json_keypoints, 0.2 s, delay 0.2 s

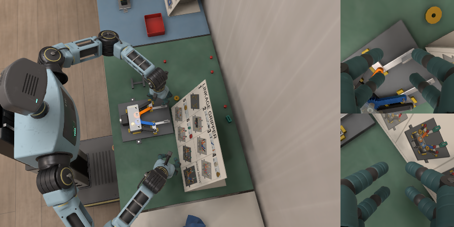R 473 -191 111, 34 46 -82, 81 -59 0, 20, tips 19 -18 131, 19 18 131, -19 18 131, -19 -18 131. L 484 128 84, 2 4 -100, 82 -57 -1, 34, tips 19 25 131, 19 -25 131, -19 -25 131, -19 25 131. Base. Camera 444 -463 1371, 5 36 -93, 98 -18 -2
{"right": {"points": [433.0, -246.7, 209.0, 457.2, -179.4, 110.6, 489.3, -202.9, 110.5], "thumb": [18.7, -18.2, 130.8], "index": [18.6, 17.7, 131.2], "middle": [-18.6, 18.2, 131.1], "ring": [-18.6, -17.8, 130.8]}, "left": {"points": [481.5, 123.6, 204.0, 505.8, 112.9, 83.9, 461.6, 143.3, 84.3], "thumb": [18.6, 25.0, 130.8], "index": [18.6, -24.8, 131.1], "middle": [-18.6, -24.7, 131.1], "ring": [-18.6, 24.9, 131.0]}, "base": [0.0, 0.0, 0.000]}

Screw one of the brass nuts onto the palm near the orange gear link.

{"right": {"points": [433.0, -246.8, 209.0, 457.1, -179.5, 110.6, 489.3, -203.0, 110.5], "index": [18.6, 18.0, 131.3], "middle": [-18.6, 18.9, 130.7]}, "left": {"points": [537.3, 141.7, 201.5, 565.9, 148.2, 82.0, 512.0, 153.4, 81.7], "thumb": [18.6, 25.3, 130.8], "index": [18.6, -25.2, 130.5], "middle": [-18.6, -24.9, 130.6], "ring": [-18.6, 25.3, 130.4]}, "base": [0.2, 0.0, 0.000]}
